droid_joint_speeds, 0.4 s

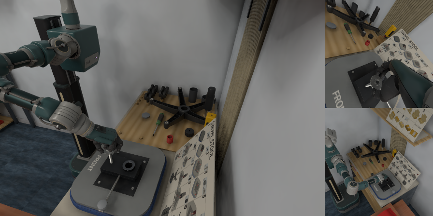R joints 35 100 -56 105 115 -36 -38, 427 -424 890, 0 0 -100, 86 50 0, 36, tips 15 18 124, 24 70 125, 6 69 125, -10 42 56, -22 42 51. Torso joints 665. Base. Camera 741 -842 1429, -20 80 -57, 97 25 2

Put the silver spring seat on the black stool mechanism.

[-0.01, -0.01, -0.01, -0.01, 0.00, 0.02, -0.01, 0.78, 0.000, 0.000, 0.000, 0.000, 0.000, 0.000, 0.000, 0.000, 0.000, 0.000, 0.000, 0.000, 0.000, 0.000, 0.000, 0.000, 0.000, 0.000, 0.000]
